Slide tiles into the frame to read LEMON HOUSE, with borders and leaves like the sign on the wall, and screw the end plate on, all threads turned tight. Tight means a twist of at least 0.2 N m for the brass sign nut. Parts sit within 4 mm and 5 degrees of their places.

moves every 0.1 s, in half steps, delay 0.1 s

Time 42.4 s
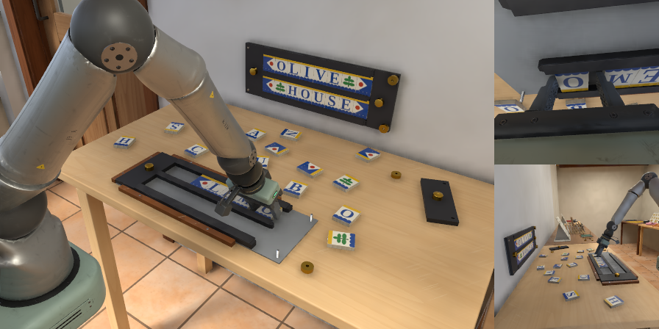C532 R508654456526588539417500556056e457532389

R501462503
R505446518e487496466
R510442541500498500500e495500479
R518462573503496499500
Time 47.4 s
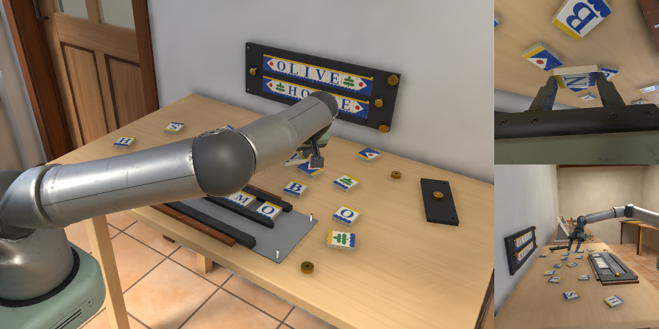C532 R525642496484583553405501470057e489580386

R491502369501448503500
R492502371501450503500
R493506376500452500500e490520452
R493512391500456500500e491520460
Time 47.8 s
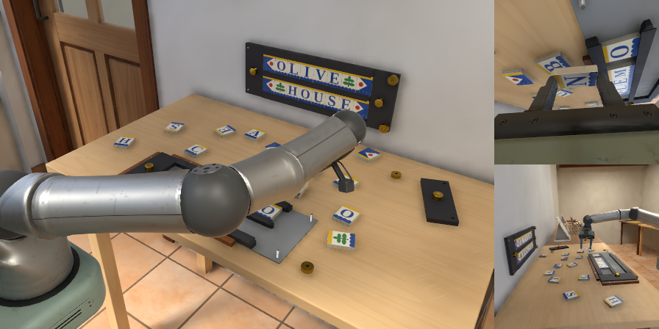C532 R523642463462583541426500432057e487585371

R494538428499472502500e497524476
R498560464499486502500e502532490
R499556487e506528499
R501536496498498499500e503518499
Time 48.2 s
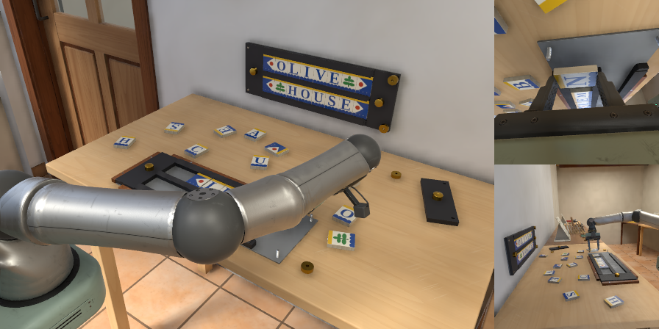C532 R522647447454583533442500418057e486590364

R500518500
R500506500
hold
hold
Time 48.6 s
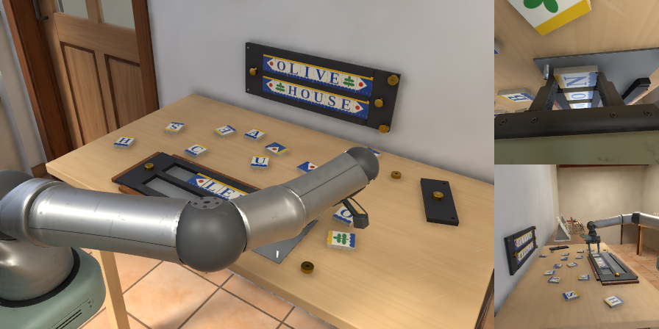C532 R522654446454583531444500417057e486593364

R500500500500500500510
R500500500500500500508
hold
hold
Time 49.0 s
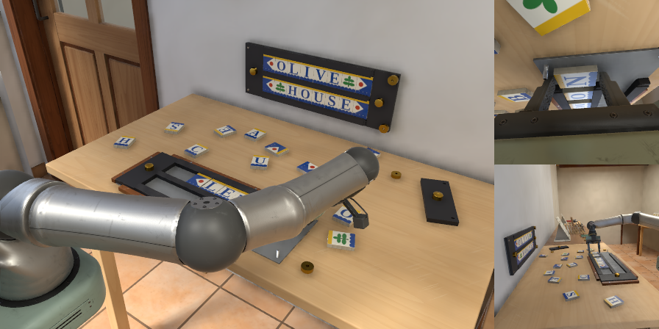C532 R522654446454583531444500417065e486593364

R500498500
R501484498499500497500
R503472492494500491500
R505478475481500472500
R509492455469500454500
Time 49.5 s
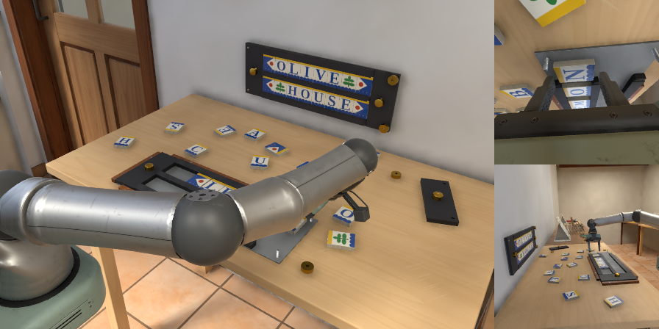C532 R523650445459587528444500417065e485589364

R512498448463500445500e461406483
R514504449463500445500e463416494
R508520467476500464500
R501534488490500486500
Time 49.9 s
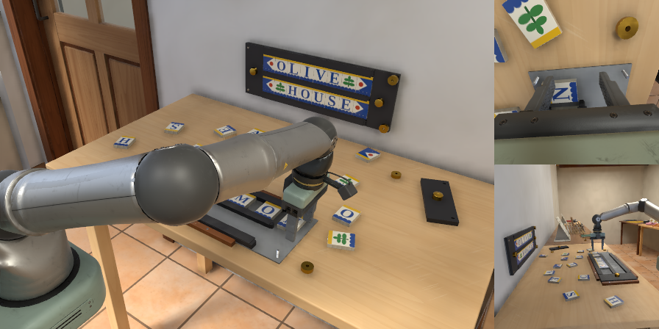C532 R525651434497600503444500417065e478570361

R488526506496500495500
R470508518498500499500
R461500524
R458500529
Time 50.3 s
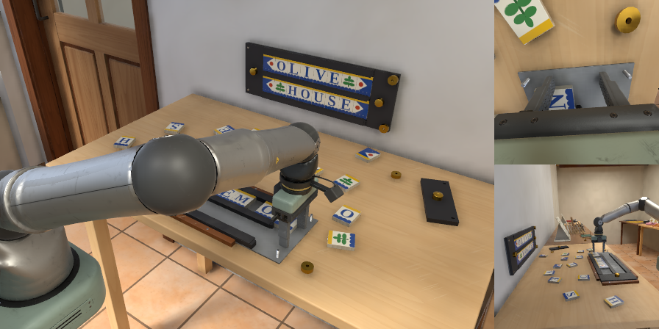C532 R521655436500600500444500417065e477567362

R457498531e500492510
R459498528
R471502521
R481500514
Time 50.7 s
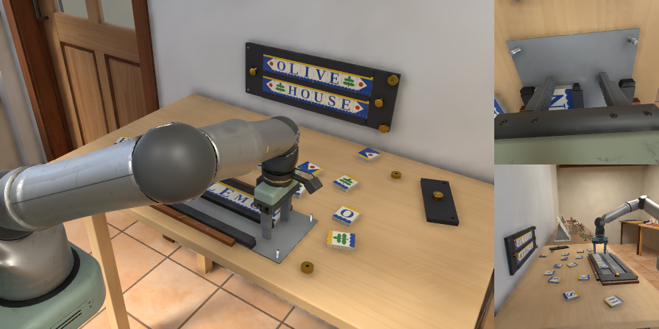C532 R512655442500600500444500417065e477565365

R491500506
hold
hold
R500484500
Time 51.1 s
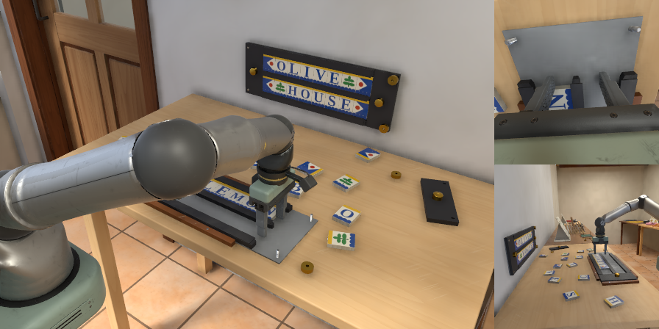C532 R511655443500600500444500417065e477564366

R502464501500502500500
R512446511502512501500e492482504
R527438524502528504500e499486519
R551456545505552506500e514496544
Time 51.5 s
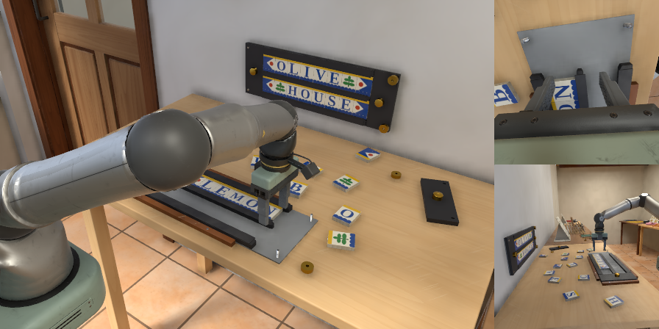C532 R512646445499600501438500421065e475561366

R573480567508576506500e529512564
R583496577510588507500e534524574
R588500580513594506500e530526577
R590502581513596502500e525526576
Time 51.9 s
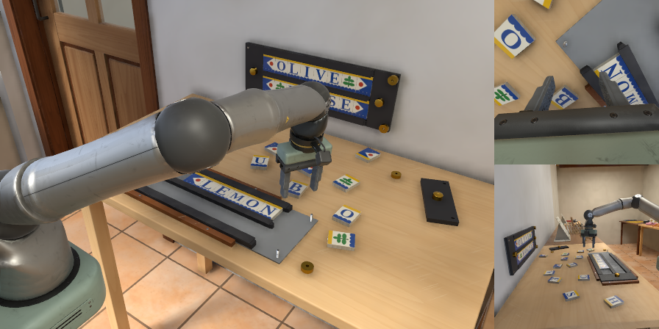C532 R529642460497600509405499469065e480563379

R591500580514594497500
R589502579513594495500
R589502579512592494500
R578510571510582492500e508530586
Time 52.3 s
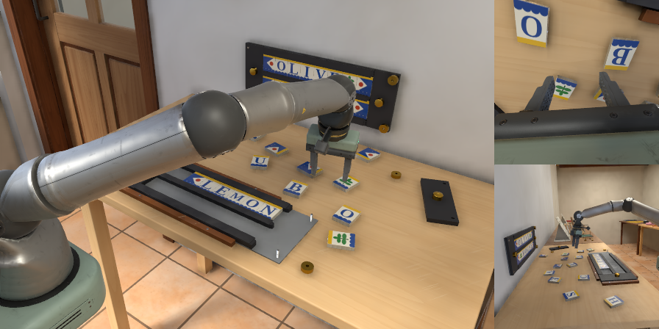C532 R546642475506598517405500533065e485568397

R563522556508566491500
R540532533506542495500
R517534514502518497500
R506520502
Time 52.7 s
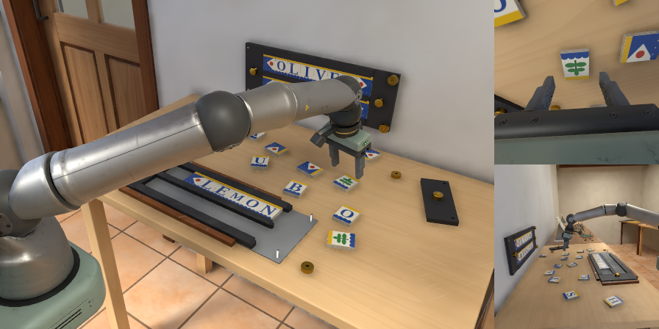C532 R559646488518597517432499574065e486575414

R500508500
hold
hold
R500514500500500500491
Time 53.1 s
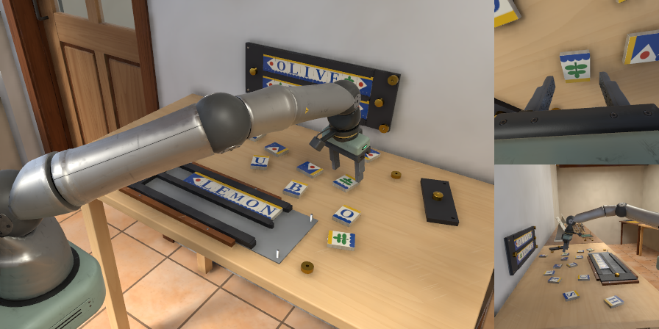C532 R560648488519597517434500575065e487576414

R500528500
R500534500
R500530500
R500520500
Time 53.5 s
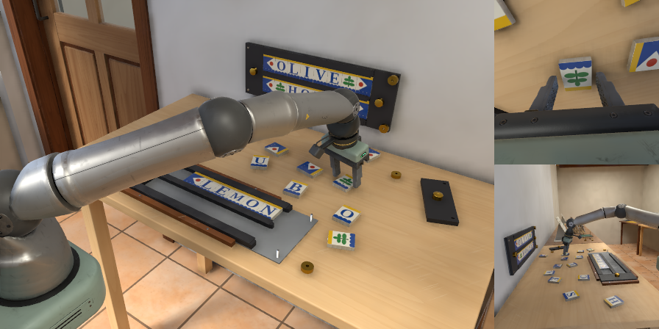C532 R560654488519597517434500575056e487578414

hold
R500500500
hold
R500500500500498500460
R500500500500498500460
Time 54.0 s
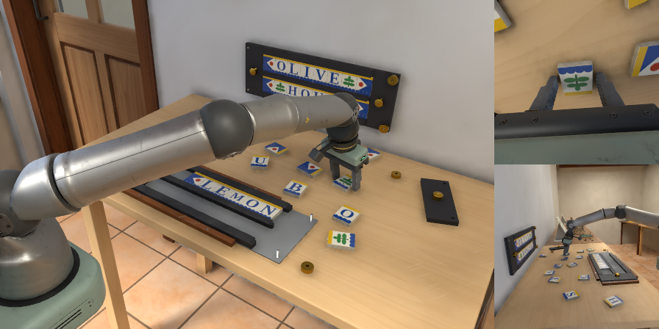C532 R560656488519597517434500575056e488579415

R500500500500500500460
R500500500500500500490
R500496500500500500490
R500482500500500500490
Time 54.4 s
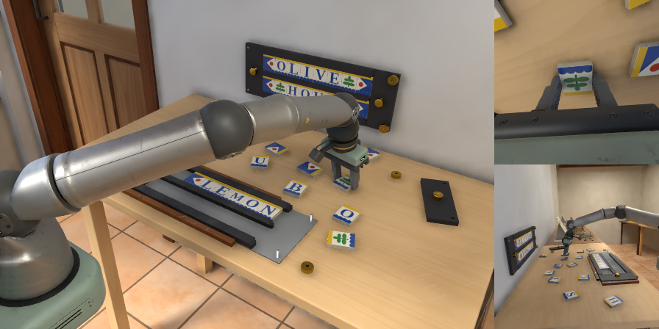C532 R560656488519597517433500575044e488579415

R498464499
R489444488500498500500
R476434471500496500500e486448456
R453450445500492500500e482436424
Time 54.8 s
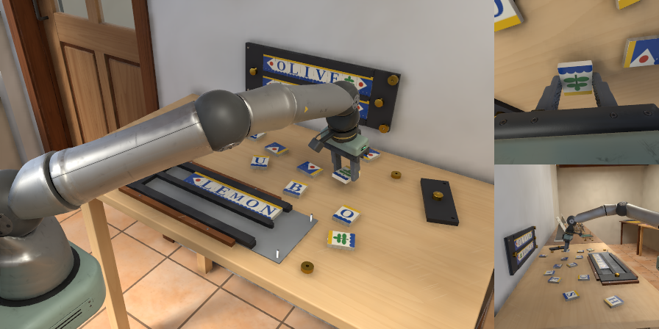C532 R558646486519597517433500574044e486574413

R431478423500486500500e475432400
R421492414500484500500e466434394
R418498411501484503500
R416502410501484503500
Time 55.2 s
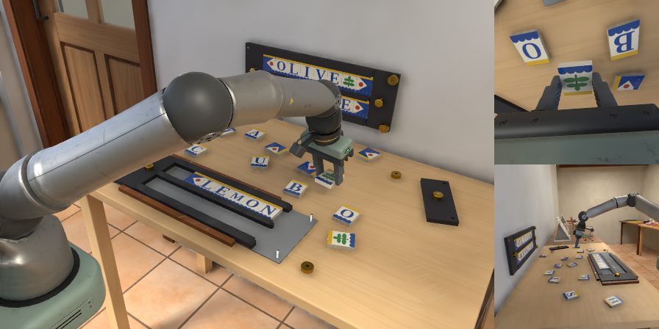C532 R543641469518596519426501567044e480560393

R417502409499484502500e449454411
R424508416499486502500e453466421
R437520430501488503500e461478437
R459544457502492501500e486500464
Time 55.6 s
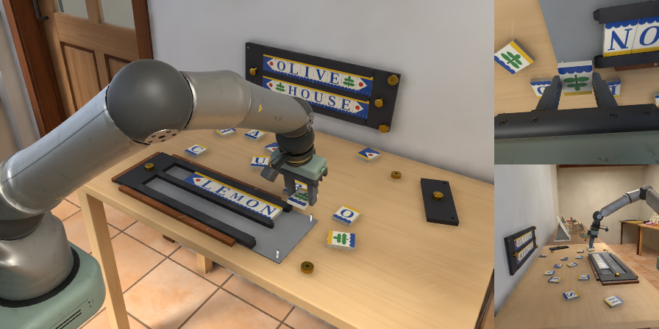C532 R526643450516597521419501558044e470549374

R483562483500496500500e511518491
R496554495
R498532499
R498514499
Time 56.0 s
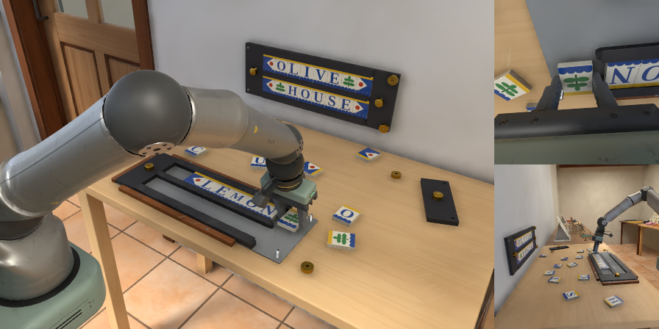C532 R522654446515597521417500556044e469550369

hold
R500500500
hold
R498500503500500500512
R485500511
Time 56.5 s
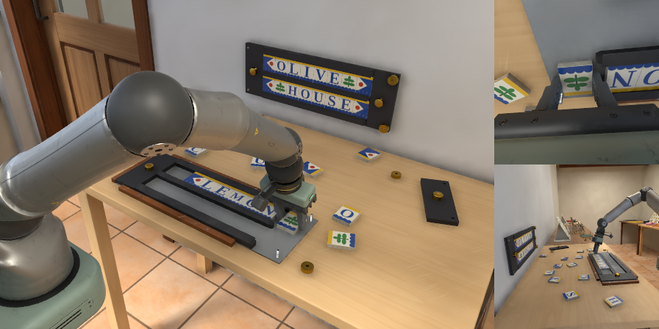C532 R522655446515597521417500556044e470551370

R469500520
R455498530
R448498537
R450500534e493482524
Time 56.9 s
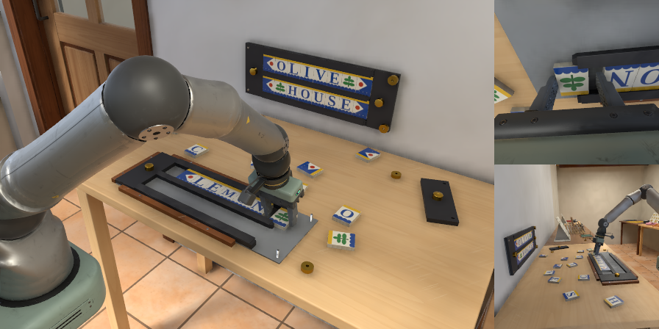C532 R515655451515597521417500556056e469548374

R460500526
R479500512
R494500505
hold
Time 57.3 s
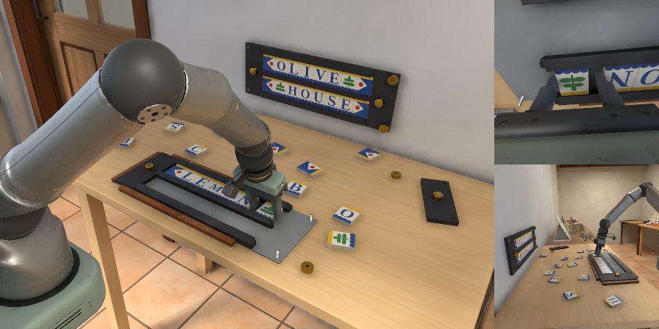C532 R508655456515597521417501556056e467544378

hold
R500484500
R501464503500502500500
R506446512499512502500
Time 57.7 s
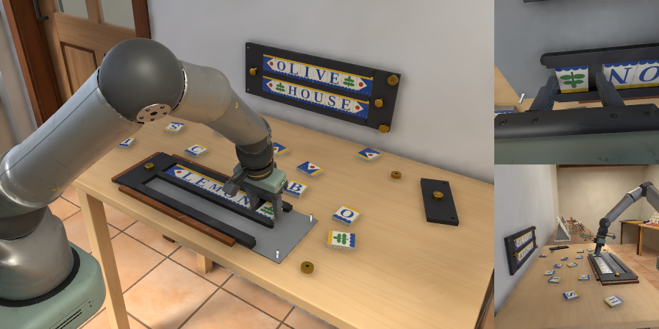C532 R508652456515597521417500556056e467544378

R517440524498528503500
R532458549494552505500e500488566
R544482570492574509500e523508601
R552496582494586513500e532524615
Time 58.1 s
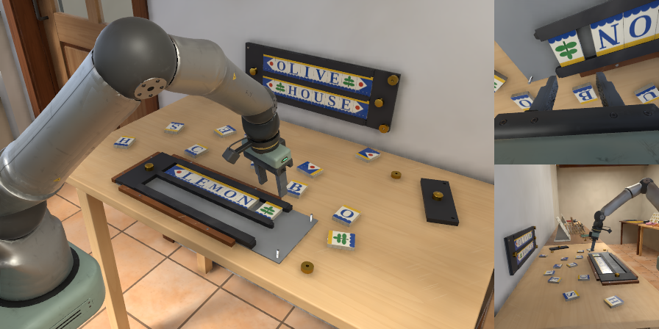C532 R512642462517597515432500574056e464539385

R554498584496592512500e535538614
R554500586496594512500e536554610
R556502588498592513500e534566606
R556500585502592511500e529576603
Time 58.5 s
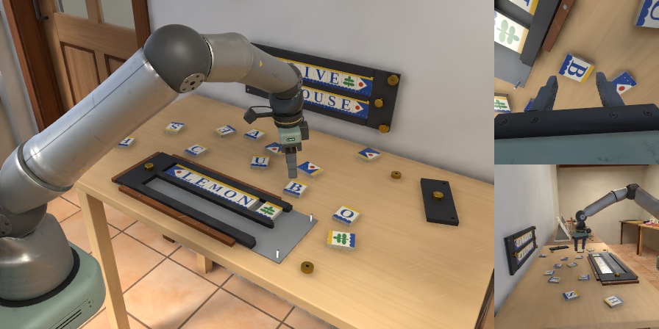C532 R525642483510599500505500600056e472548410

R554502584505590511500e522584598
R546514574506578509500e517584585
R539526556505562506500
R524532532503538502500
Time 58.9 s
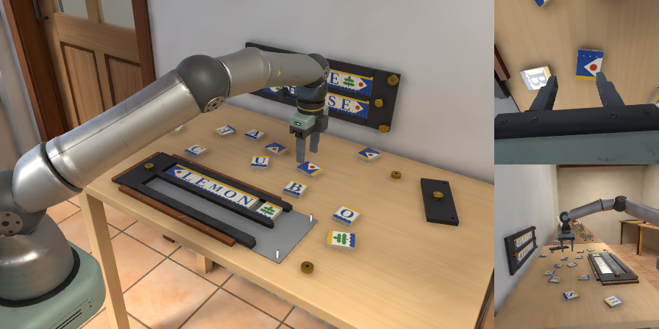C532 R536644501501600499564501577056e477566432

R511532512503516499500
R503520502
hold
hold
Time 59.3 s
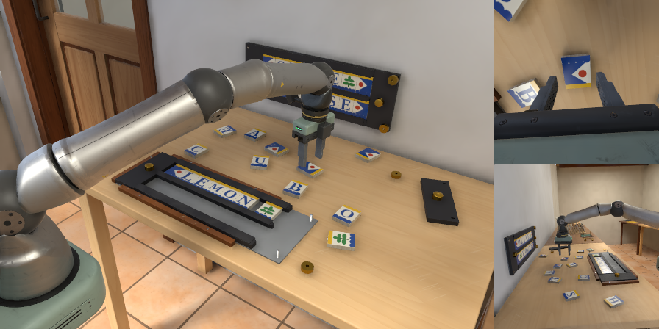C532 R538649503500600500573500569056e478574438

hold
R502514501
R502528501
R500534500
R498530499
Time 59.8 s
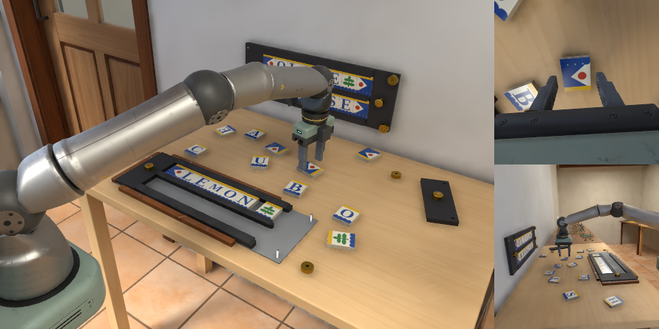C532 R538652504500600500572500569056e478576438

R500518500
hold
hold
R500500500500500500460
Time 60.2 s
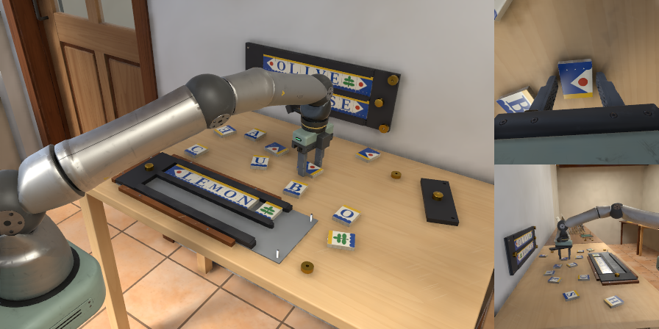C532 R538656504500600500572500569056e479577438

R500500500500500500460
R500500500500500500460
R500500500500500500490
R500498500500500500490
R500480500500500500490
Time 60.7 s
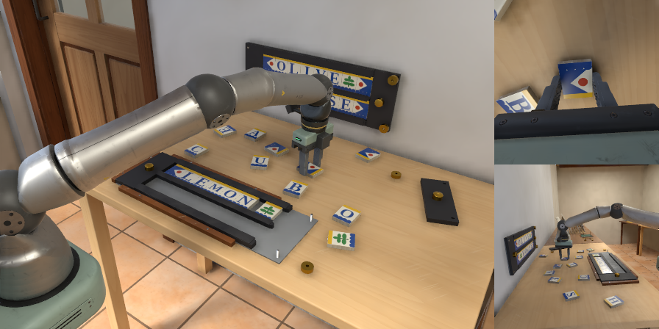C532 R538656504500600500572500569044e479577438

R499458497500498500500
R494438481500482500500
R486430456500460500500e499440448
R480450423500432500500e502432413
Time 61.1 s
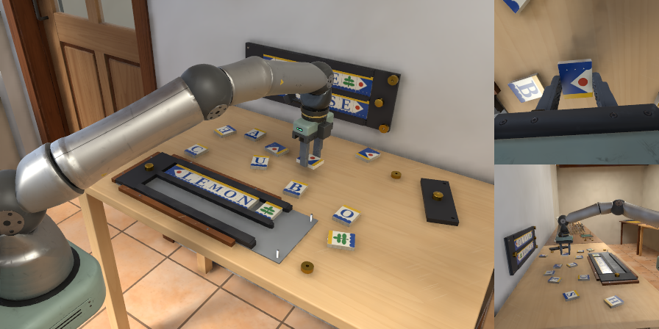C532 R537646501501600500565499576044e478572436

R474480397499410502500e502434392
R469496386499400502500e498442384
R467498382499396502500e492452385
R467500382499394502500e486464386
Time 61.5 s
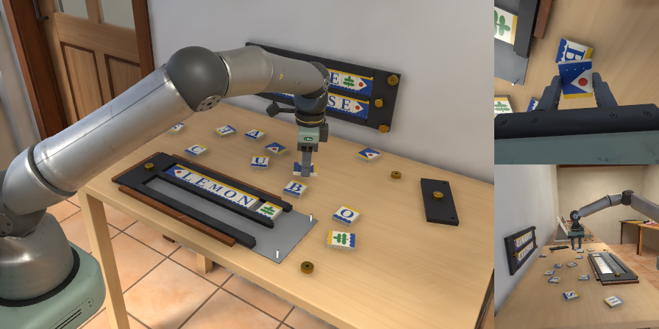C532 R531642478501600500501500600044e478557413

R468502385499396502500e484474387
R470506389499402502500
R473516401501412503500
R483542437499442502500
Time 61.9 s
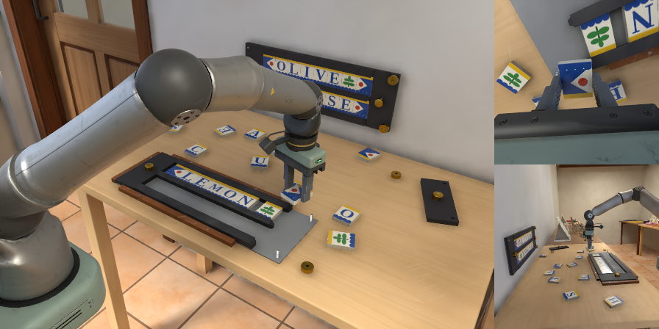C532 R524642453500600500431500572044e474550389

R492564470500472500500e515528474
R498558492500488500500
R501538496
R499518502
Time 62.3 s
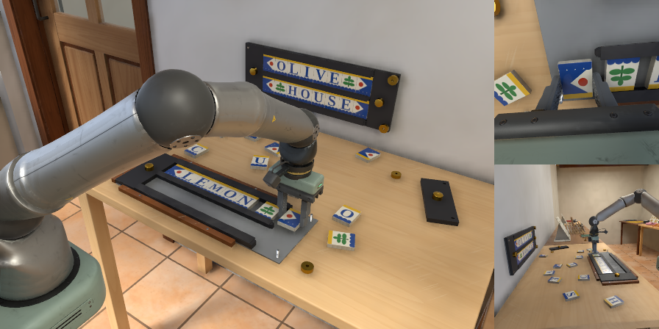C532 R523654446500600500417500555044e475554380

hold
hold
R496496502508500510522
R490490508514500522500
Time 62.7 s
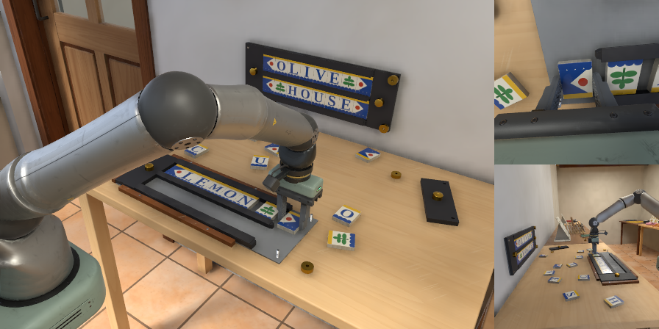C532 R522655447499600501417499555047e476555381

R482490512517502524500
R472490519516500523500
R461494524510500514500e505514489
R454500531e499496502
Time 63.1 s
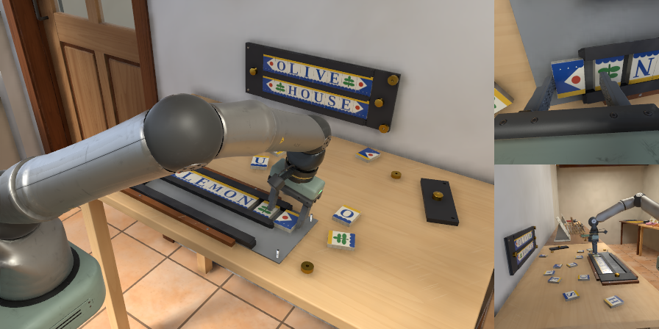C532 R517653450482598512419478554066e478560376

R460500526
R473500518
R486500510
hold
